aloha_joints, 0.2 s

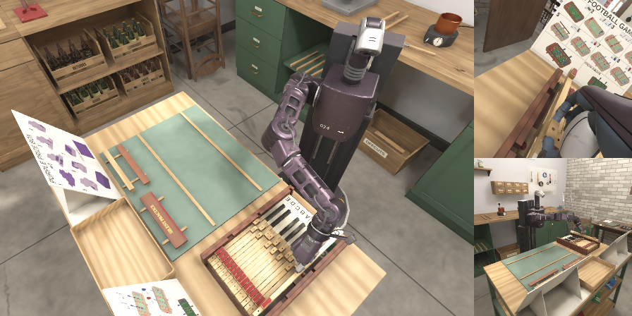R joints 99 1 -108 66 67 -71 100, 625 70 105, 6 13 -99, 91 -41 0, 11, tips 14 22 91, 15 55 92, 6 38 54, -9 35 49, -18 35 44. Torso joints 561. Base. Camera 967 8 967, -56 -27 -78, -44 90 0
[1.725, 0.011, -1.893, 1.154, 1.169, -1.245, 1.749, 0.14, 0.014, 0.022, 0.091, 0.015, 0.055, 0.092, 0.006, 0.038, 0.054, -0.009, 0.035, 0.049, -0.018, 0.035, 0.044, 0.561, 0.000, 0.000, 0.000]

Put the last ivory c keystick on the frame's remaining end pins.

[1.695, -0.026, -1.896, 1.090, 1.151, -1.225, 1.738, 0.00, 0.014, 0.025, 0.089, 0.016, 0.049, 0.089, 0.006, 0.038, 0.054, -0.009, 0.035, 0.048, -0.018, 0.035, 0.044, 0.561, 0.000, 0.000, 0.000]
